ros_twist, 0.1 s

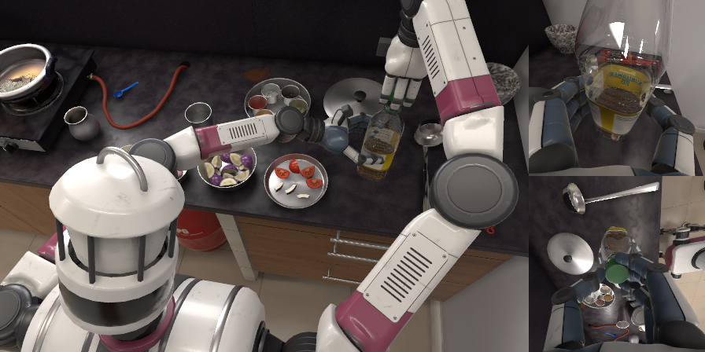R 682 -351 290, 0 0 -100, -99 11 0, 31, tips 0 -25 144, 23 7 146, 0 24 146, -23 8 146. L 684 -339 115, 13 -93 -34, -99 -14 0, 73, tips 0 47 145, 23 -42 146, 0 -44 146, -23 -44 146. Camera 111 -227 878, 49 16 -85, 19 -98 -8

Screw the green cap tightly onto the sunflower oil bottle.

right_twist: {linear: {x: 0.004, y: 0.000, z: -0.017}, angular: {x: 0.00, y: 0.00, z: 0.00}}
right_gripper: {position: 0.016}
right_thumb: {thumb_x: 0.000, thumb_y: 0.000, thumb_z: 0.000}
right_index: {index_x: 0.000, index_y: 0.000, index_z: 0.000}
right_middle: {middle_x: 0.000, middle_y: 0.000, middle_z: 0.000}
right_ring: {ring_x: 0.000, ring_y: 0.000, ring_z: 0.000}
left_twist: {linear: {x: 0.000, y: 0.000, z: 0.000}, angular: {x: 0.00, y: 0.00, z: 0.00}}
left_gripper: {position: 0.058}
left_thumb: {thumb_x: 0.000, thumb_y: 0.000, thumb_z: 0.000}
left_index: {index_x: 0.000, index_y: 0.000, index_z: 0.000}
left_middle: {middle_x: 0.000, middle_y: 0.000, middle_z: 0.000}
left_ring: {ring_x: 0.000, ring_y: 0.000, ring_z: 0.000}
